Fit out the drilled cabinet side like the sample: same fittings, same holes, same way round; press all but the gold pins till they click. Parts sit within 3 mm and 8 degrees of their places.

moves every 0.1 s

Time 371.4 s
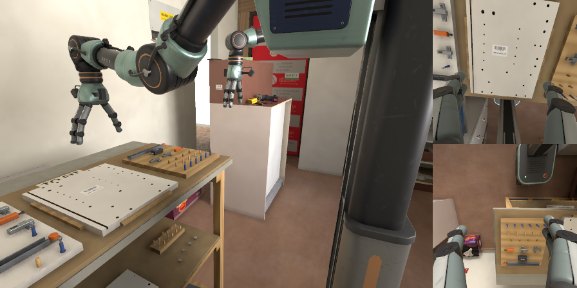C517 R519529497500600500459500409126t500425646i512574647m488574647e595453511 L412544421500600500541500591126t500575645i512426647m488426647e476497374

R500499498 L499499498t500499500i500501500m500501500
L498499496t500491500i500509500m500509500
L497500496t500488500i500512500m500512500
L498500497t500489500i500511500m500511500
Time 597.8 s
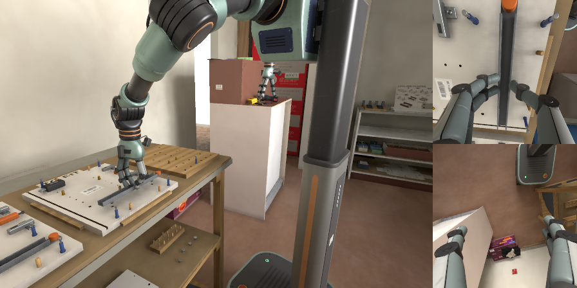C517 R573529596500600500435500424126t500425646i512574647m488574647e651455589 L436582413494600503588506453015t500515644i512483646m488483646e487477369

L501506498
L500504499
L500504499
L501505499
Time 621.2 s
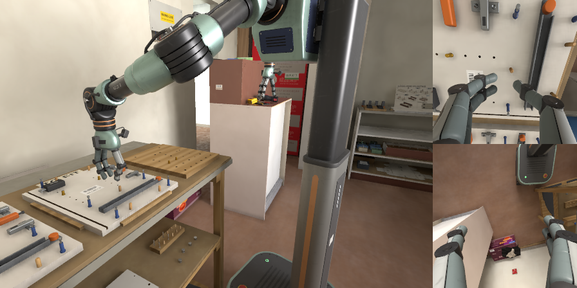C517 R574529597500600500435500424126t500425646i512574647m488574647e651455589 L420577420499600502589502454026t500522645i512479646m488479647e484492380

L554500522502500499500
L553500522502500499500
L554500522502500499500
L555501523502500499500
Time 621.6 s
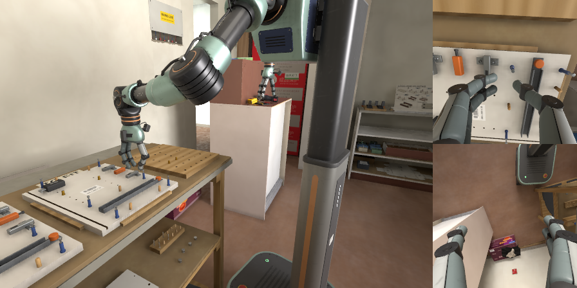C517 R573529596500600500435500424126t500425646i512574647m488574647e651455589 L430577439498600504589503454026t500522645i512479646m488479647e491505387

L553502523
L554503523502500499500
L554503522
L549505520501500499500
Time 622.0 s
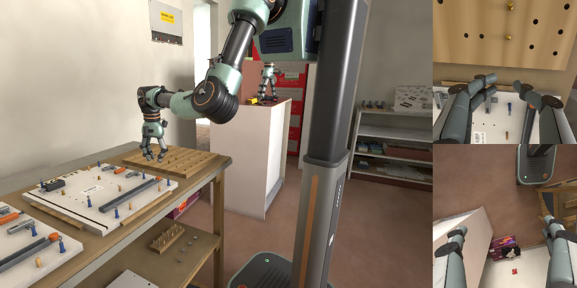C517 R573529596500600500435500424126t500425646i512574647m488574647e651455589 L443578464498600507589505454026t500522645i512479646m488479647e501520404

L541508517
L530510512
L519510507501500500500
L509507503
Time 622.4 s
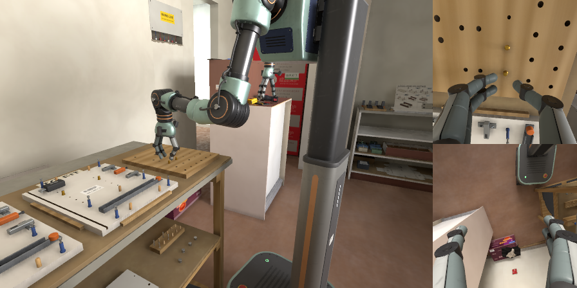C517 R574529597500600500435500424126t500425646i512574647m488574647e651455589 L449582477498600508589506454026t500522645i512479646m488479647e510527419

hold
hold
hold
hold
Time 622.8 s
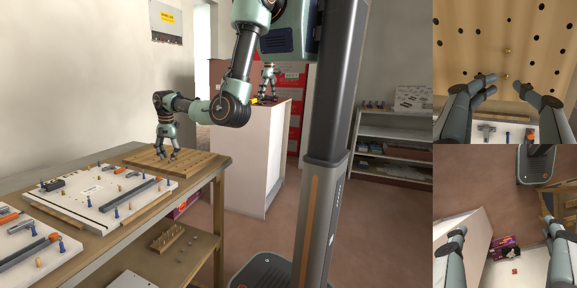C517 R573529597500600500435500424126t500425646i512574647m488574647e651455589 L450583478497600508589506454026t500522645i512479646m488479647e511527420

hold
hold
L498500498
hold
hold
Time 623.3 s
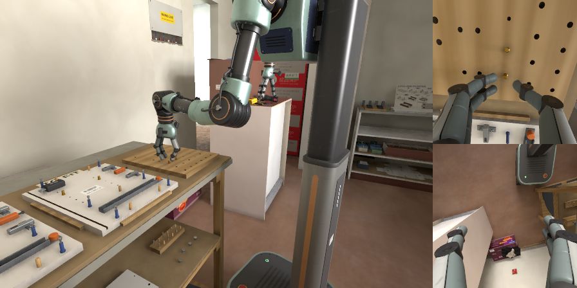C517 R573529597500600500435500424126t500425646i512574647m488574647e651455589 L450583477497600508589506454026t500522645i512479646m488479647e510527419

hold
L500504500t500495500i500505500m500506500
L500508500
L500508499t500495500
L500507499t500495500i500505500m500506500
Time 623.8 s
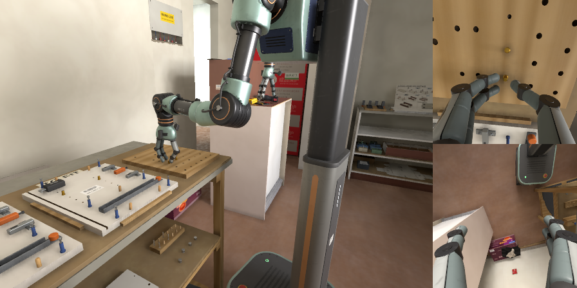C517 R573529597500600500435500424126t500425646i512574647m488574647e651455589 L449586477497600508589506454016t500517645i512483646m488484647e511527420

Lt500495500i500505500m500506500
L500502499t500495500i500505500m500506500
Lt500495500i500505500m500506500
Lt500495500i500505500m500506500
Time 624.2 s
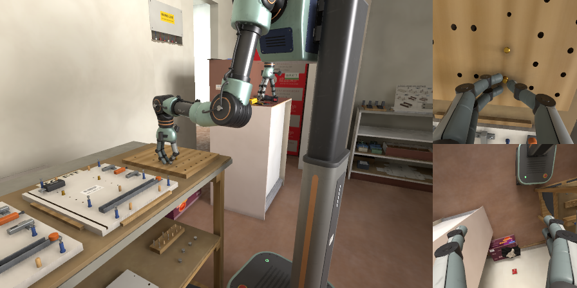C517 R573529597500600500435500424126t500425646i512574647m488574647e651455589 L450587477497600508589506454005t500512645i512489647m488491647e511527420

Lt500495500i500505500m500505500
Lt500499500i500501500m500501500
Lt500497498i500503498m500502498
Lt500494497i500505497m500504497
